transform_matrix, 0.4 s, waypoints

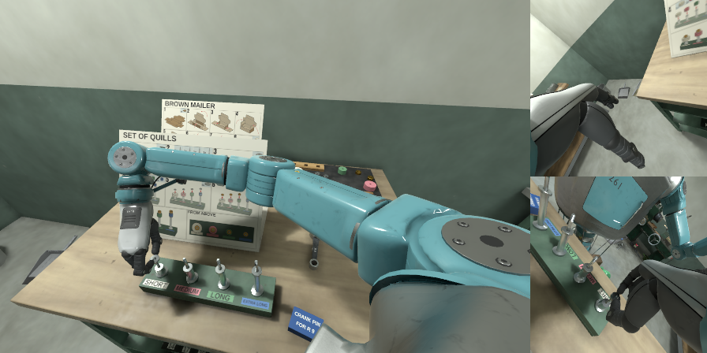R 499 -64 904, -2 2 -100, -75 66 3, 6, tips 18 32 107, 18 60 108, 7 45 63. L 516 236 1001, 0 0 -100, -100 0 0, 96, tips 15 12 123, 21 -106 124, 4 -106 125. Base. Head -46 36. Camera 157 -63 1308, 56 -58 -59, -72 -70 0
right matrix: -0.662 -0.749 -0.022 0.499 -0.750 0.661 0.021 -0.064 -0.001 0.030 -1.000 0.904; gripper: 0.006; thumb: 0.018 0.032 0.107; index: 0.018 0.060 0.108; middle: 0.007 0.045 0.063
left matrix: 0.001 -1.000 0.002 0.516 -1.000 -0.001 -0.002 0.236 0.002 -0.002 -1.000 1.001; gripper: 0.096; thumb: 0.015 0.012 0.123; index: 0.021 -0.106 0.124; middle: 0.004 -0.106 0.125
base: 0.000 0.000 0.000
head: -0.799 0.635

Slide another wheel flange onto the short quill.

right matrix: -0.662 -0.749 -0.021 0.499 -0.750 0.661 0.021 -0.064 -0.002 0.030 -1.000 0.893; gripper: 0.000; thumb: 0.018 0.036 0.104; index: 0.019 0.054 0.105
head: -0.796 0.635
